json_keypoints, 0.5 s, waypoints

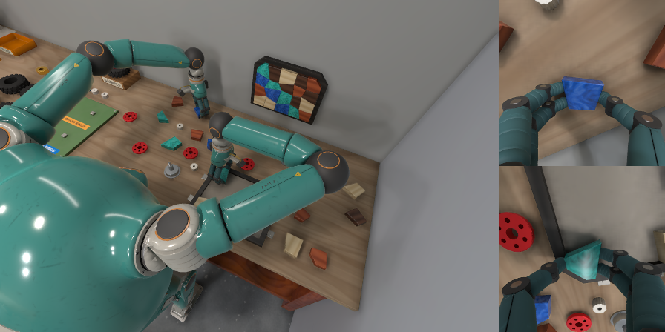R 371 -158 913, 1 1 -100, -99 14 -1, 40, tips 0 -29 145, 12 30 146, -12 27 146. L 622 86 901, 0 0 -100, 56 83 0, 41, tips 0 30 145, 12 -30 146, -12 -25 146. Base. Camera -35 -387 1610, 55 18 -81, 41 -91 7
{"right": {"points": [369.6, -158.9, 1032.9, 400.7, -162.1, 913.1, 340.9, -153.9, 912.6], "thumb": [0.0, -29.2, 144.9], "index": [11.5, 29.8, 146.3], "middle": [-11.5, 26.9, 146.3]}, "left": {"points": [622.0, 86.2, 1021.4, 639.2, 110.7, 901.3, 605.2, 60.6, 901.5], "thumb": [0.0, 30.0, 145.2], "index": [11.5, -29.9, 146.5], "middle": [-11.5, -25.4, 146.3]}, "base": [0.0, 0.0, 0.000]}

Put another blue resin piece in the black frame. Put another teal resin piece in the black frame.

{"right": {"points": [369.5, -158.4, 1032.4, 400.5, -161.6, 912.7, 341.3, -153.4, 912.1], "thumb": [0.0, -30.7, 144.9], "index": [11.5, 30.3, 146.3], "middle": [-11.5, 27.4, 146.3]}, "left": {"points": [620.0, 85.1, 1042.6, 634.0, 102.9, 922.5, 606.4, 66.2, 922.7], "thumb": [0.0, 19.2, 142.6], "index": [11.5, -20.9, 144.9], "middle": [-11.5, -17.8, 144.5]}, "base": [-0.1, 0.0, 0.000]}
